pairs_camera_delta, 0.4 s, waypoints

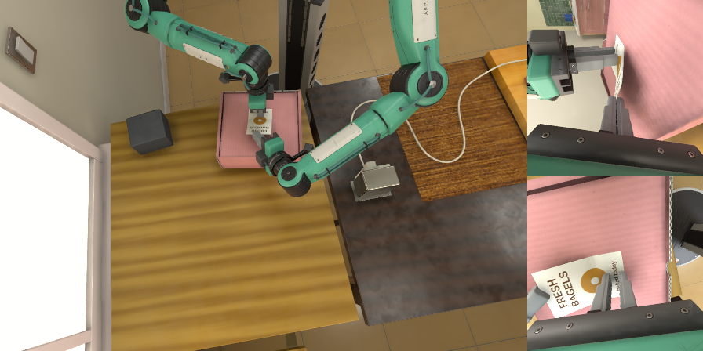R -10 -206 907, 7 34 94, 2 -94 34, 12. L -20 -119 854, -48 -63 61, 3 68 73, 0. Base. Camera 1782, -5 -31 -95

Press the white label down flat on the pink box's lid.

R: position x=+1 y=+0 z=+4 rotation rx=+0.3 ry=+0.1 rz=-0.1 | L: position x=+0 y=+1 z=+1 rotation rx=+0.1 ry=-0.1 rz=+0.0 grip=+14 | base forward=+0 left=+0 turn_left=+0.0
